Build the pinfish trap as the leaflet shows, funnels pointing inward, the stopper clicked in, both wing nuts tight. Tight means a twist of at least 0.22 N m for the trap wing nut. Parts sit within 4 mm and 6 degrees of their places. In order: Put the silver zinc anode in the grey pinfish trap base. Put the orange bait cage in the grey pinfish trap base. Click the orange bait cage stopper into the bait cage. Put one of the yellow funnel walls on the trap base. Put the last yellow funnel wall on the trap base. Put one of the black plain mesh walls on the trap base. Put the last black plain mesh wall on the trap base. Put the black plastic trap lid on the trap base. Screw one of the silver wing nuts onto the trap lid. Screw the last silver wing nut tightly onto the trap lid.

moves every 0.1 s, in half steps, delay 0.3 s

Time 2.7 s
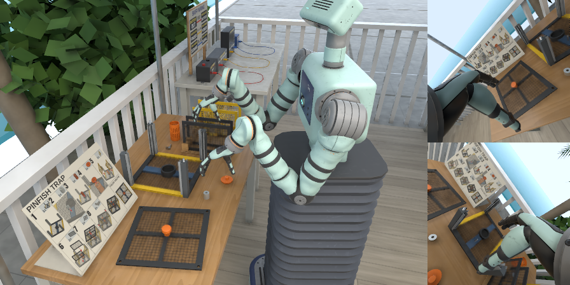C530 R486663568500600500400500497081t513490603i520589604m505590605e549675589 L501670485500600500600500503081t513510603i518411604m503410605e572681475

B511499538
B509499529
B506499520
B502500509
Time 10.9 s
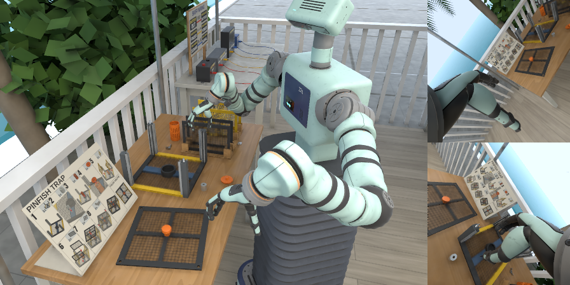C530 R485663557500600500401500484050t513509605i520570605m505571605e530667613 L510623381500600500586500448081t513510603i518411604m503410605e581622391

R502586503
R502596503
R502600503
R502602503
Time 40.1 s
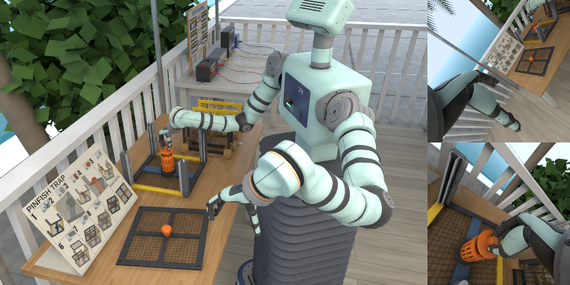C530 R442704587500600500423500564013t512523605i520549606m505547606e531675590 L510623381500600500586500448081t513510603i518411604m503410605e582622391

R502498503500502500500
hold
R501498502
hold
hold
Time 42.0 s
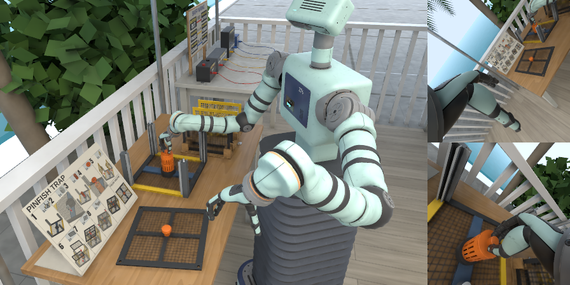C530 R442709587500600500424500565012t512523605i520549605m505547606e532675591 L510623381500600500586500448081t513510603i518411604m503410605e581622391

R501524502
hold
R503518500
R503514500
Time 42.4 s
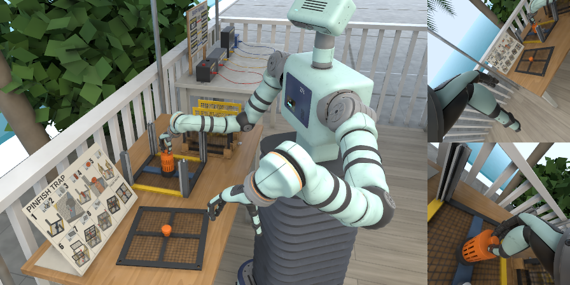C530 R442710587499600500424499565012t513523604i520549605m505547605e532675591 L511623381500600500586500448081t513510603i518411604m503410605e581622391

R501508502
R503504500
R503500500t501511497m500494497
R503500500
hold
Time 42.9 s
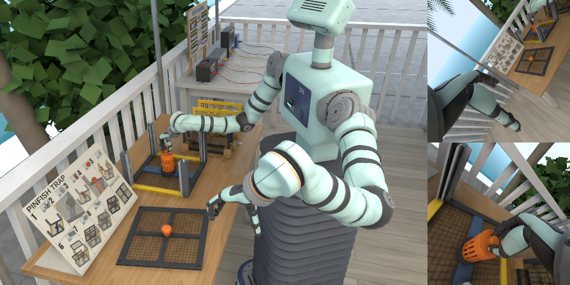C530 R442710587500600500424500565012t513523604i520549605m505547606e532675591 L510623381500600500586500448081t513510603i518411604m503410605e581622391

hold
R501500502t501507499i499496499m500496499
R501498502t500501500i500499500m500499500
Rt500499500i500501500m500501500
R502498503t500499500i500502500m500502500
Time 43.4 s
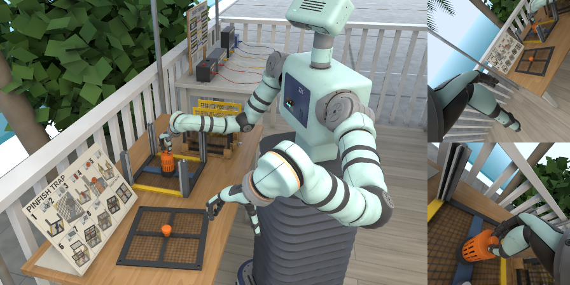C530 R442709587500600500424500565013t513523604i520549606m506548605e532675591 L510623381500600500586500448081t513510603i518411604m503410605e581622391

R502496503t500498500i500502500m500502500
R501492502t500498500i500503500m500503500
R504474502t500494500i500509500m500510500e498498504
R509452509498502501500t500493500i500511500m500512500
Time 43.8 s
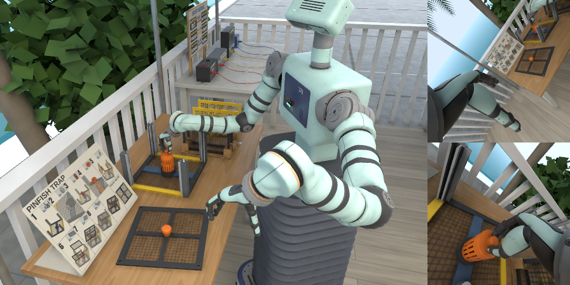C530 R442709587500600500424500565017t512521605i520551606m506550606e532675591 L510623381500600500586500448081t513510603i518411604m503410605e582622391

R519436531498510504500t500496500
R533430550495520506500t500499500
R548442572494528509500
R558460586494532509500
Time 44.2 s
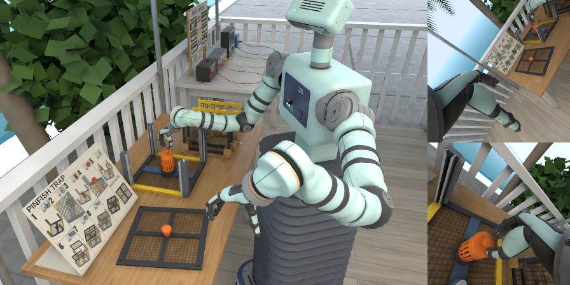C530 R444700590499600499426500567034t512515605i520562606m506561606e533676591 L510623381500600500586500448081t513510603i518411604m503410605e582622391

R561470591492534510500t500501500e540510526
R563472593492536510500e539506539
R561474594495536511500e537506528
R561478594495536511500e536508516
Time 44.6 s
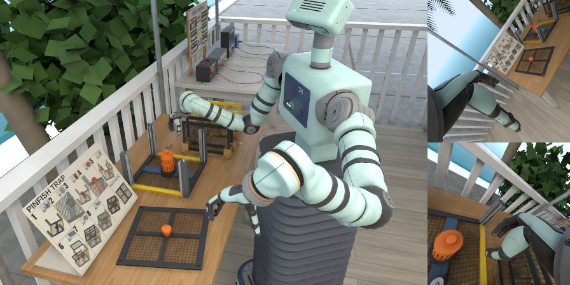C530 R455690607490599494443499582035t512515605i520563606m506562606e541679593 L510623381500600500586500448081t513510603i518411604m503410605e582622391

R563482593496536512500e536506514
R564484592498536514500e538506515
R565486593499536513500e537504518
R564488595499536513500e534502518
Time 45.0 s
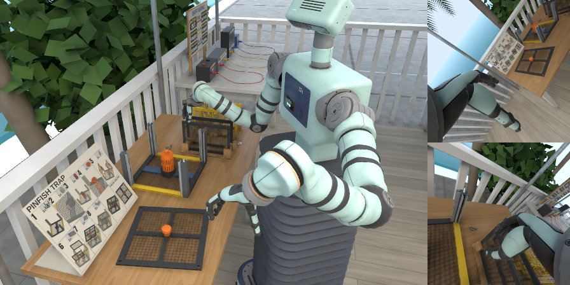C530 R468685627479598494467499594034t512516605i520563606m506562606e549680598 L510623381500600500586500448081t513510603i518411604m503410605e581622391

R564488595499536513500e533498519
R563490593499536513500e522500511
R564488592501536512500
R562490589501536512500
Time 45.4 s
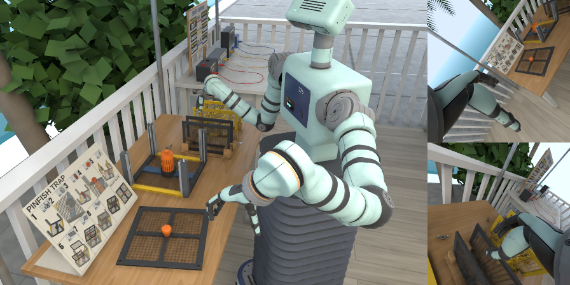C530 R482683647469595499493499600034t512516605i520563606m506562606e557680601 L510623381500600500586500448081t513510603i518411604m503410605e581622391

R554500577501532512500
R544514562501524509500
R528522539501514504500
R513526518501508502500
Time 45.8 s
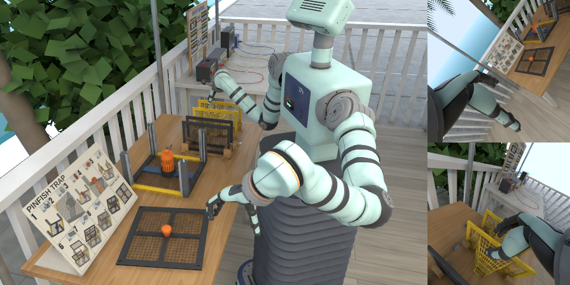C530 R495681666461592508519500598034t512516605i520563606m506562606e561680604 L510623381500600500586500448081t513510603i518411604m503410605e581622391

R505520507
R501512502
hold
hold
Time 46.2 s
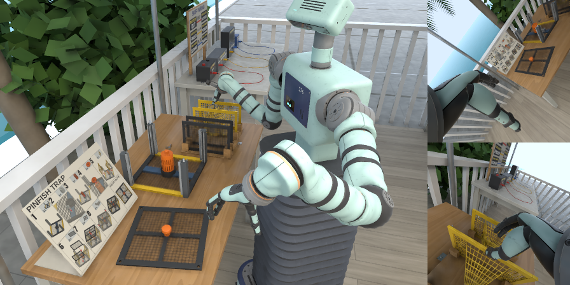C530 R498687671459591511526500597034t512516605i520563606m506562606e565680604 L510623381500600500586500448081t513510603i518411604m503410605e581622391

hold
R502514499498500501500t500506500i500493500m500494500e514498502
R503530498
R503538498t500506499i500493499m500493499
R503538500t500505499i500493499m500493499
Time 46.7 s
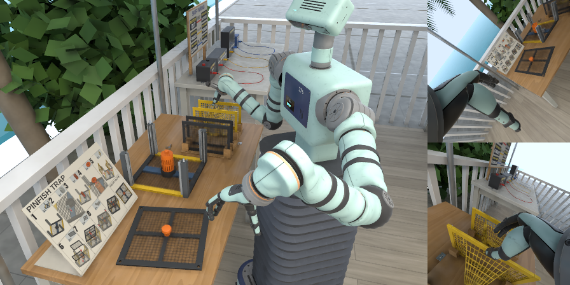C530 R498688671459591511526500597034t512516605i520563606m506562606e566680605 L510623381500600500586500448081t513510603i518411604m503410605e581622391

R500530500t500504500i500494500m500494500
R501518502i500495500m500495500
R501510502t500503500i500495500m500495500
R501504502t500504500i500494500m500494500
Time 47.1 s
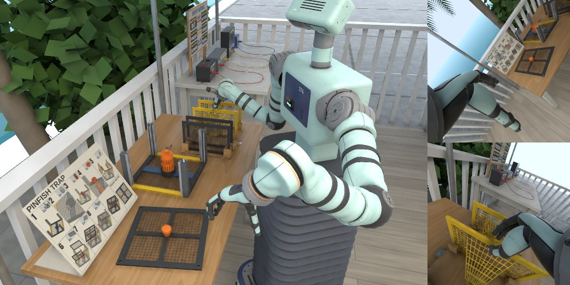C530 R498696670459591511526500597017t513524604i520553605m506553605e569680603 L510623381500600500586500448081t513510603i518411604m503410605e581622391

Rt500505500i500498500m500499500
Rt500504500i499500499
Rt500505500i499501499
Rt500505500
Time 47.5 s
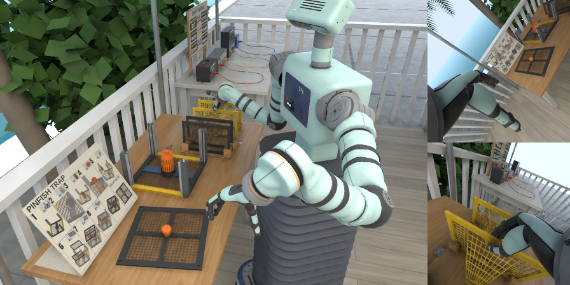C530 R498698671459591511526500597008t513527604i521548606m506548606e570680603 L510623381500600500586500448081t513510603i518411604m503410605e581622391

Rt500505500
Rt500501500m500498499
Rt501510496i499494498m499493497
Rt502520490i498489496m499488494
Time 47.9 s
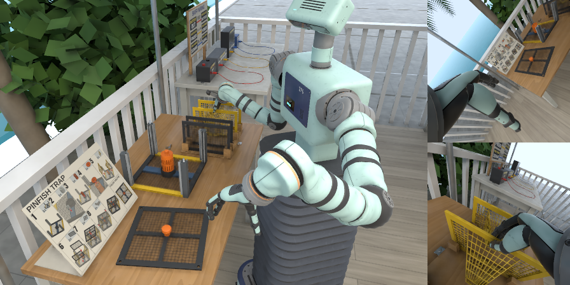C530 R498699670459591511526500597004t513532605i520549605m506549606e570680603 L510623381500600500586500448081t513510603i518411604m503410605e581622391

Rt504527485i497486494m498485492
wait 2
Rt504525487
Rt506525487
Rt507525487
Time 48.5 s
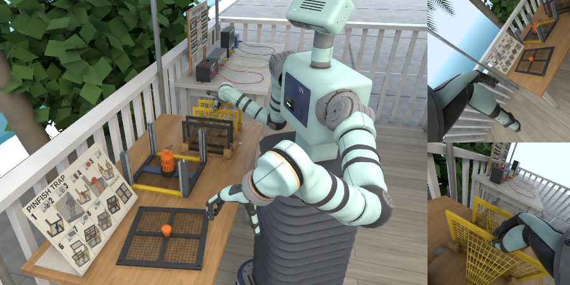C530 R498699670459591511526500597000t512535604i519548605m503548605e570680603 L510623381500600500586500448081t513510603i518411604m503410605e581622391

hold
Rt507525487
hold
Rt508525487
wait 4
R501476502
R501450502
R503422500e471498508
R502402499e456496514
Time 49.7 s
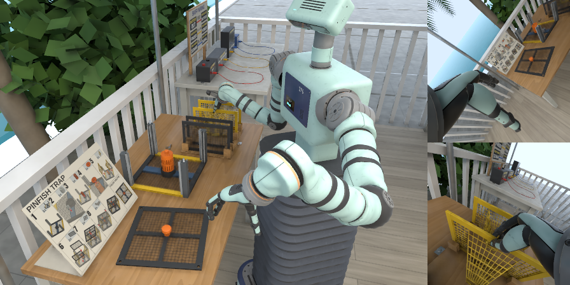C530 R498697670459591511526500597000t513535604i518547605m502548605e569680603 L510623381500600500586500448081t513510603i518411604m503410605e581622391

R501392502e438492512
R501388502e422488513
R500388500t502526487m501491495e410480511
R494392495t500526486e398472508
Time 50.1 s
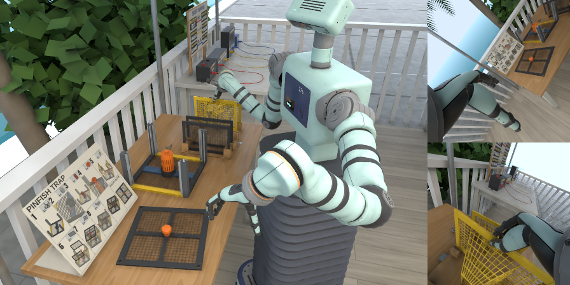C530 R498677670459590511526500597000t516534604i518549605m503544603e560680606 L510623381500600500586500448081t513510603i518411604m503410605e581622391

R480400478t499526486e390464496
R464414459t498526486
R447438442t498526486
R435462428t498526486i499487495
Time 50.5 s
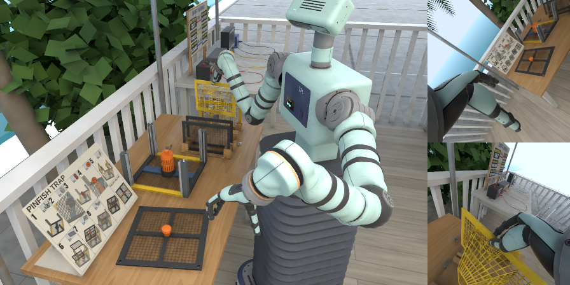C530 R496655668459591511526500597000t515535604i518549605m501543603e539674607 L510623382500600500586500448081t513510603i518411604m503410605e581622391

R429476423e451484451
R428484421e457484445
R431486422e457482435
R431486422e462480439
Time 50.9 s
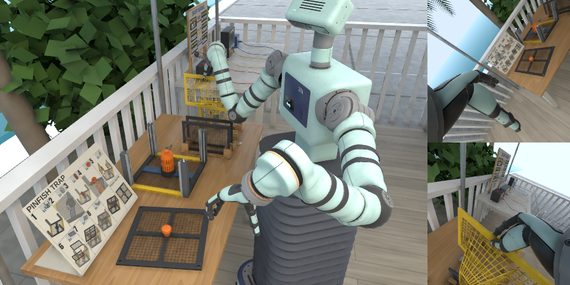C530 R482646653459591511526500597000t513535604i519549605m501545604e523668597 L510623381500600500586500448081t513510603i518411604m503410605e581622391

R429488423e468480447
R429490423e471480452
R435492428
R444496437
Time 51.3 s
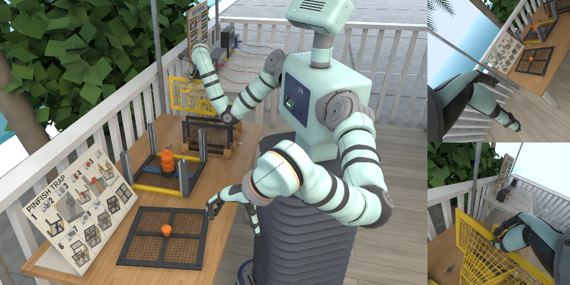C530 R466643636459591511526500596000t513535604i519549605m501545604e515664585 L510623381500600500586500448081t513510603i518411604m503410605e582622391

R462502456
R478506476
R491508491
R497506500
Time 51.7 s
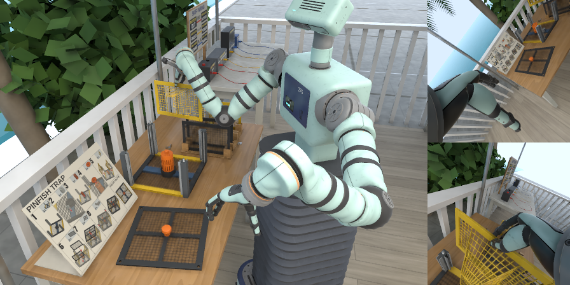C530 R454643622459591511526500596000t513535604i519549605m501545604e510660576 L510623381500600500586500448081t513510603i518411604m503410605e582622391

R502502503
hold
hold
hold
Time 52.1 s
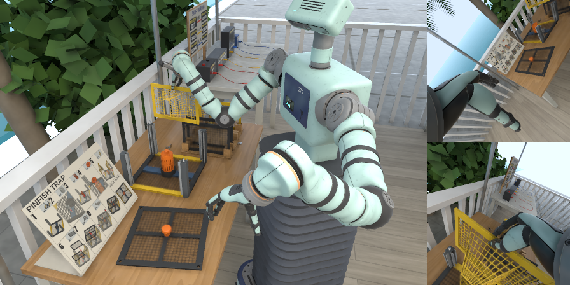C530 R452645620459591511526500597000t513535604i519549605m501545604e511661575 L510623381500600500586500448081t513510603i518411604m503410605e582622391

hold
hold
hold
hold
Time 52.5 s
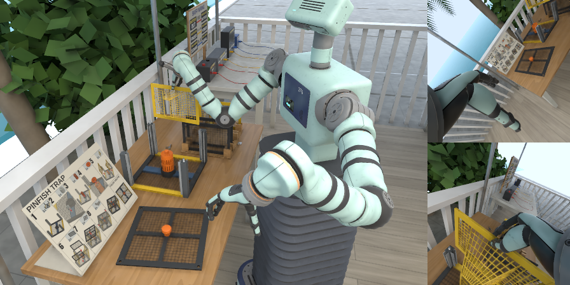C530 R452645620459591511526500597000t513535604i519549605m501545604e511661575 L510623381500600500586500448081t513510603i518411604m503410605e582622391

hold
R502502503502496499500
R500506503503490498500
R498508501505488497500
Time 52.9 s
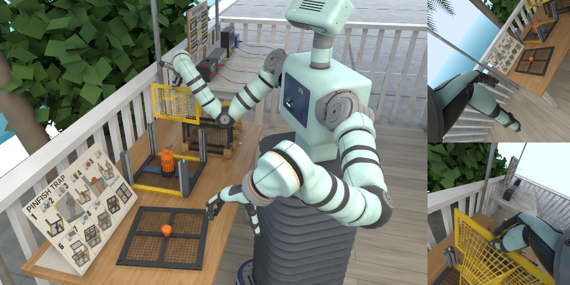C530 R452645620459591511526500597000t513535604i519549605m501545604e511661575 L510623381500600500586500448081t513510603i518411604m503410605e582622391

R497508502505488497500
R497510502504486495500
R497510502504486495500
R498512501503490498500e512510521
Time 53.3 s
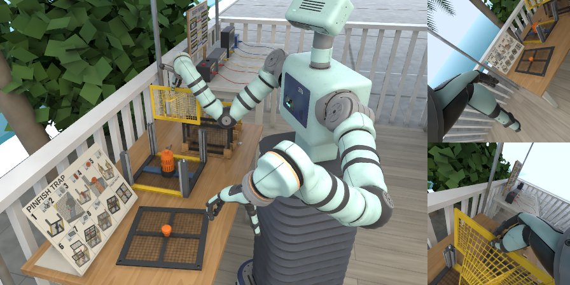C530 R451647620461591511518496598000t513535604i519549605m501545604e513663578 L510623381500600500586500448081t513510603i518411604m503410605e582622391

R501512502502494499500
R501514502
R502516503
R502516503
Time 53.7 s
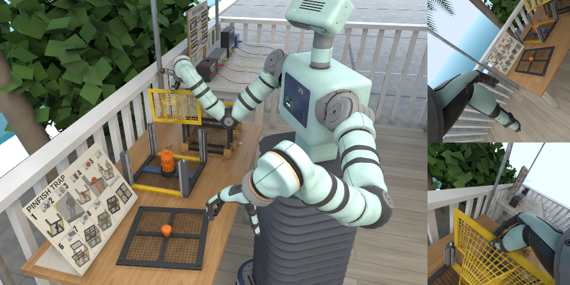C530 R451650620462592510510493599000t513535604i519549605m501546604e516665582 L510623381500600500586500448081t513510603i518411604m503410605e582622391

R500514503
R495508503
R493504505
R495504503
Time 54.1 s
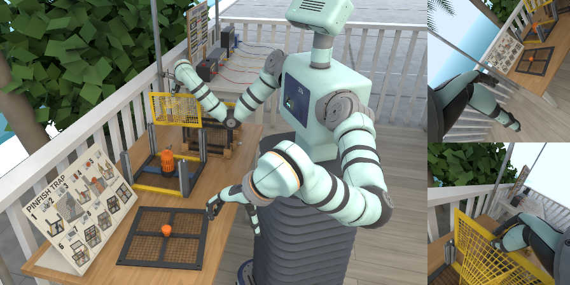C530 R450654620462592510510493599000t513535604i519549605m501546604e518667583 L510623381500600500586500448081t513510603i518411604m503410605e582622391

R500506503501500504500
R506508501502500506500
R510510500502500506500
R510508500
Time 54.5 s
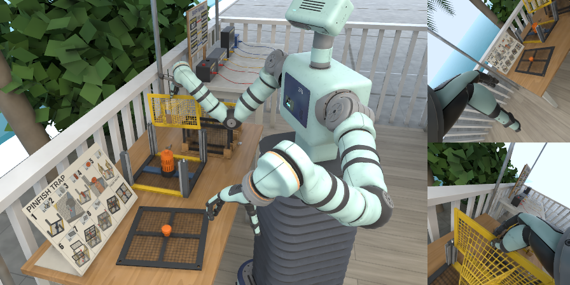C530 R449656621461592510510493599000t513535604i519549605m501546604e519668583 L510623381500600500586500448081t513510603i518411604m503410605e582622391

R506504501500500503500
R503500500
hold
hold
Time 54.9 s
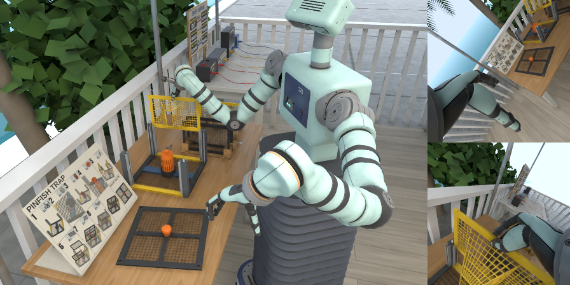C530 R450658620458590511510492599000t513535604i519549605m501546604e522670584 L510623381500600500586500448081t513510603i518411604m503410605e582622391

R504520502
R506544501501500502500e533520516
R506564501e545524522
R506578501500500503500e549524522
R504588502e548524520
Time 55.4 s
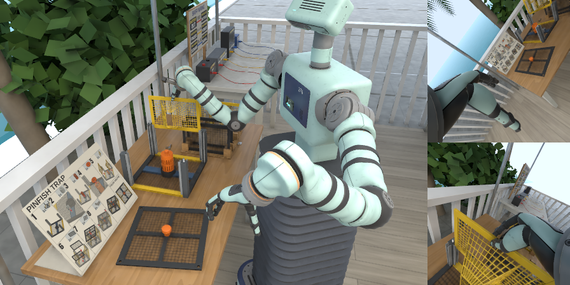C530 R451662620458590511510492599000t513535604i519549605m501546604e525672586 L510623381500600500586500448081t513510603i518411604m503410605e582622391

R504594502e544520521
R503590500e537514518
R501576502e529508517
R501556502
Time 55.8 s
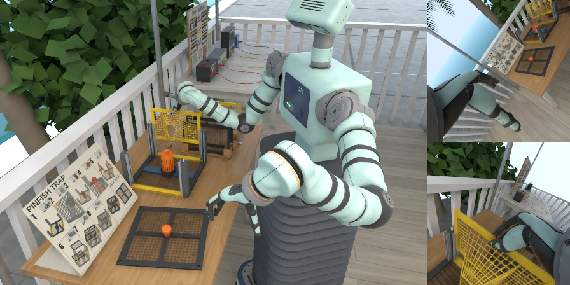C530 R451680620457590512511492599000t513535604i519549605m501546604e536677590 L510623381500600500586500448081t513510603i518411604m503410605e582622391

R502534503
R502518503
R501508502
hold
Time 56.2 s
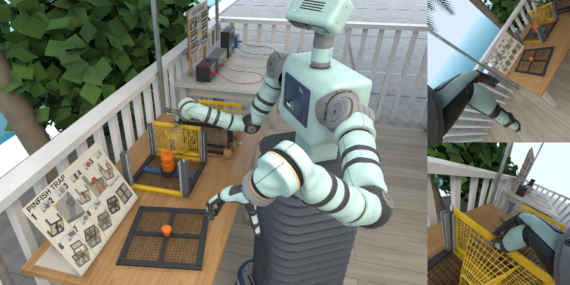C530 R451696620457589512511492599000t513535604i519549605m501546604e540678593 L510623381500600500586500448081t513510603i518411604m503410605e581622391

hold
Rt502513495i499493498m502494498
R501498502t499500500i500499500m500499500
R501496502t500499500i500501500m500501500
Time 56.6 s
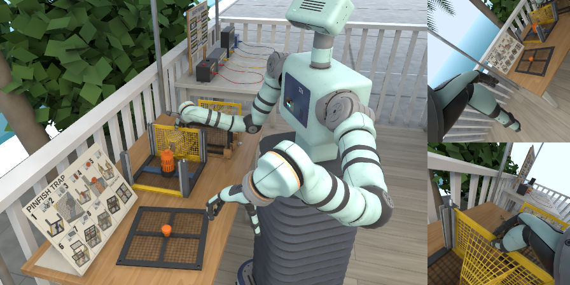C530 R451698620457589512511492599000t513535604i519549605m501546605e540678593 L510623381500600500586500448081t513510603i518411604m503410605e581622391

Rt499499500i500502500m499501500
R501496502t500499499i500502499m499502499
R501492502t500498500i500503500m499503500
R502476503t500489500i500508500m501510500
R506456508t500485500i501512500m502514501
R517444525499502496500i501508500m504511501
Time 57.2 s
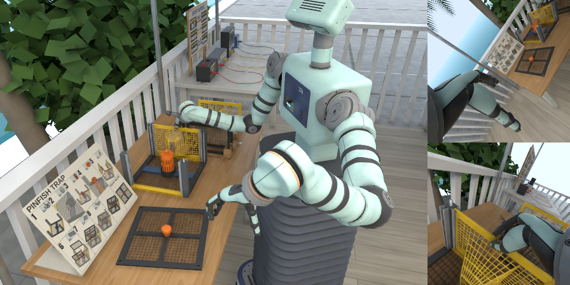C530 R451697620457590512511492599006t513532604i519552605m500549604e540678592 L510623381500600500586500448081t513510603i518411604m503410605e581622391

R530442543497502492500t500493500m503505500
R542458563496504491500m503501500e503496522
R553478580496506488500e511498534
R559488588495506486500e514498534
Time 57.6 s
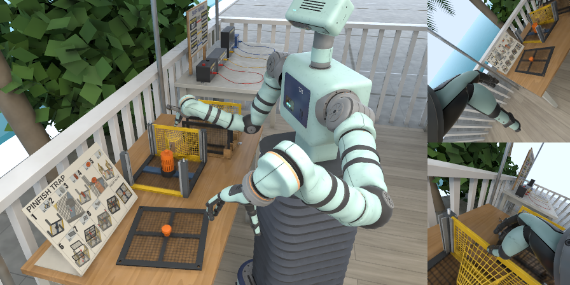C530 R454688623459590511511493599031t513518604i520562605m503561605e539678592 L510623381500600500586500448081t513510603i518411604m503410605e582622391

R559492588495506486500e514498534
R558492586497506485500e512494535
R558492586497506485500e509492538
R558492586494506485500e510490539
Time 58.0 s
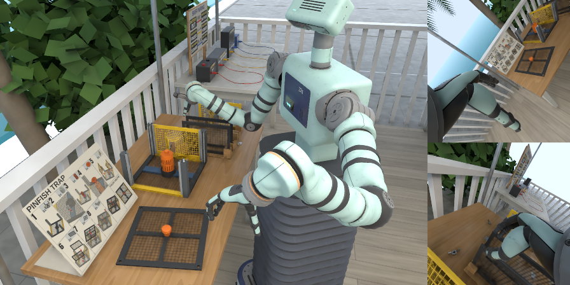C530 R465683640467594509514495599033t513516604i520562605m505562605e542677599 L510623381500600500586500448081t513510603i518411604m503410605e582622391

R560492585495506486500e510488542
R560492585495506486500e512486545
R558492586495506486500e513484547
R558492586497506485500e512480548
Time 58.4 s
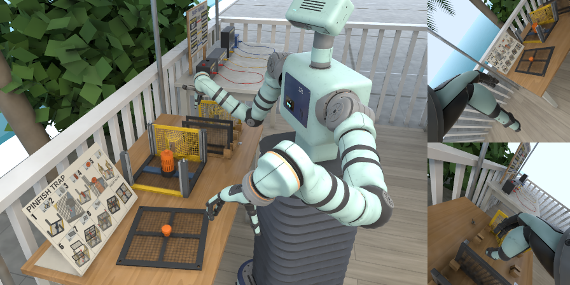C530 R478682659478597506518498598033t513516604i520562605m505562605e545675608 L510623381500600500586500448081t513510603i518411604m503410605e581622391

R560492585497506485500e514478549
R558492584495506486500e517474552
R556494580496506488500
R547506567498504490500
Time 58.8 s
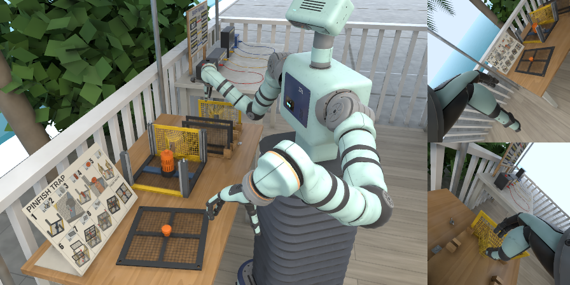C530 R492681677490599503522499598033t513516604i520562605m505562605e548671619 L510623381500600500586500448081t513510603i518411604m503410605e581622391

R534520549499504491500
R521526527499502496500
R511524512
R504516502
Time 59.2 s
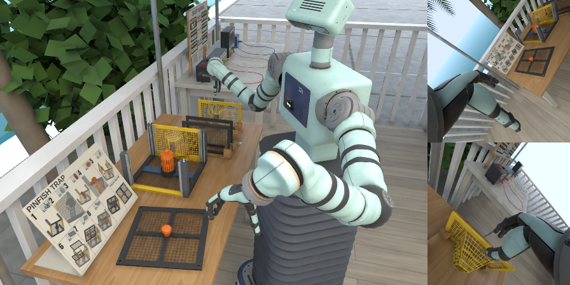C530 R503682693499600500525500597033t513516604i520562605m505562605e552666627 L510623382500600500586500448081t513510603i518411604m503410605e581622391

R503506500
hold
R500498500
R500498500
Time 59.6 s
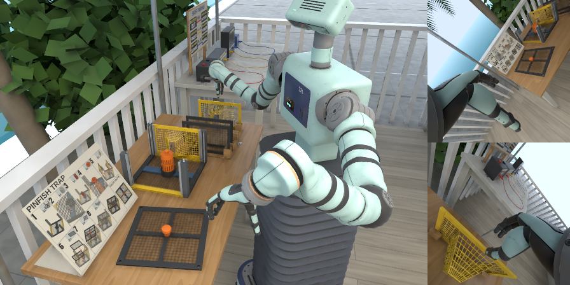C530 R505687696500600500526500597033t513516604i520562605m505562605e554666628 L510623382500600500586500448081t513510603i518411604m503410605e581622391

hold
hold
hold
R502498499
hold
R502496499
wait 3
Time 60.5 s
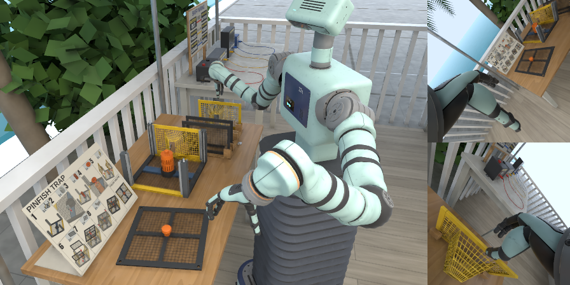C530 R504687695500600500526500597033t513516604i520562605m505562605e554667628 L510623382500600500586500448081t513510603i518411604m503410605e581622391

R503514498t500505500i500495500m501495500
R503530498
R503536498t500505500i500495500m500495500e514502500
R502538499500502500500t500504500i500495500m500495500e513502501
R503530500t500504500i500495500m500495500
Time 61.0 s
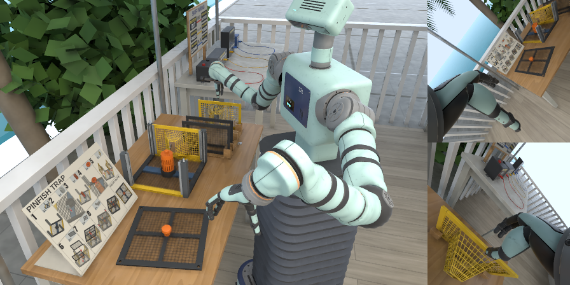C530 R504690695500600500526500597028t513519604i520560605m505559605e555667627 L510623382500600500586500448081t513510603i518411604m503410605e581622391

R503518500500500500500t500504500i500495500m500495500
R502508499t500504500i500495500m500494500
R502504499t500504500i500495500m500494500
Rt500504500i500495500m500494500
